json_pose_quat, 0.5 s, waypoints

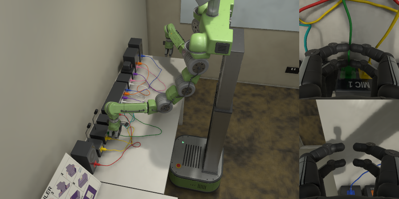R 355 -521 926, 1 0 -100, -1 100 0, 14, tips 19 -15 131, 18 15 131, -18 15 131, -18 -15 131. L 539 372 884, 5 0 -100, -2 100 0, 0, tips 18 8 131, 18 -7 132, -18 -8 130, -18 8 130. Base. Camera 16 1361 2249, 20 -69 -70, -97 -24 -4
{"right": {"position": [0.355, -0.521, 0.926], "rotation": [0.003, -0.004, 1.000, -0.002], "gripper": 0.014, "thumb": [0.019, -0.015, 0.131], "index": [0.018, 0.015, 0.131], "middle": [-0.018, 0.015, 0.131], "ring": [-0.018, -0.015, 0.131]}, "left": {"position": [0.539, 0.372, 0.884], "rotation": [0.023, -0.011, 1.000, -0.002], "gripper": 0.000, "thumb": [0.018, 0.008, 0.131], "index": [0.018, -0.007, 0.132], "middle": [-0.018, -0.008, 0.130], "ring": [-0.018, 0.008, 0.130]}, "base": [0.000, 0.000, 0.000]}

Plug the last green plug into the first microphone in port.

{"right": {"position": [0.356, -0.521, 0.925], "gripper": 0.015, "thumb": [0.019, -0.015, 0.130], "index": [0.018, 0.015, 0.130], "middle": [-0.018, 0.015, 0.130], "ring": [-0.018, -0.015, 0.130]}, "left": {"position": [0.541, 0.373, 0.886], "rotation": [0.022, -0.010, 1.000, -0.001], "thumb": [0.018, 0.013, 0.129], "index": [0.018, -0.010, 0.128], "middle": [-0.018, -0.011, 0.128], "ring": [-0.018, 0.011, 0.128]}}
